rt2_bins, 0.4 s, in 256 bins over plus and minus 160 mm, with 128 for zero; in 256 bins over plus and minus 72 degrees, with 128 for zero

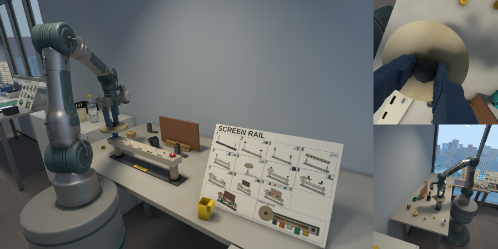R 318 295 191, 0 1 -100, 88 47 0, 33. Base. Camera -81 -910 588, 55 77 -34, 80 -60 -7

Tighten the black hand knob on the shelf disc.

0 128 121 128 128 128 71 194 128 128 128
